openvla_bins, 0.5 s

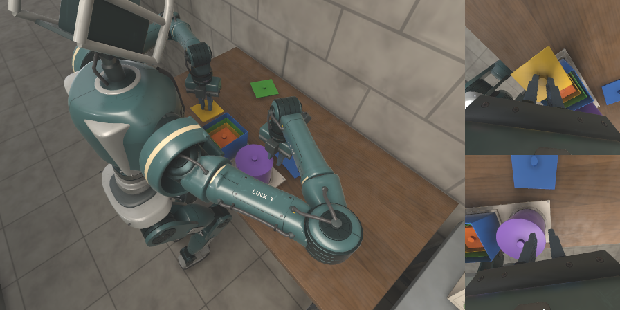R 132 10 775, 2 56 83, 72 56 -40, 24. L -94 -177 910, 2 56 83, 98 17 -14, 17. Base. Camera 811, -2 -56 -83

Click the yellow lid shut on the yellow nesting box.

128 128 128 128 128 128 56 128 128 128 128 128 128 26 139 109 128
